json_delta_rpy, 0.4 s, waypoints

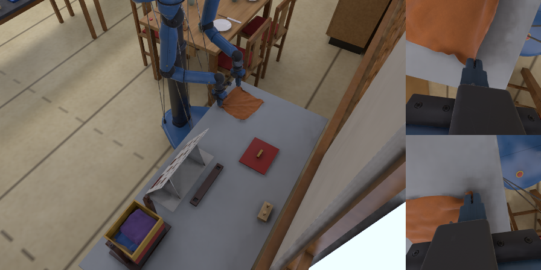R 307 -77 31, 9 1 -100, -99 11 -9, 2. L 324 142 47, 20 -8 -98, -98 3 -21, 2. Base. Camera 957 -1233 1531, -33 48 -82, 83 56 0

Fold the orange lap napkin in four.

{"right": {"position": {"x": 5.8, "y": 6.4, "z": 24.5}, "rotation": {"roll": 0.7, "pitch": -3.1, "yaw": 0.7}, "grip": 0.00}, "left": {"position": {"x": 14.0, "y": 5.5, "z": 17.2}, "rotation": {"roll": 1.1, "pitch": 2.7, "yaw": -2.7}, "grip": 0.00}, "base": {"forward": 0.1, "left": 0.1, "turn_left": 0.0}}
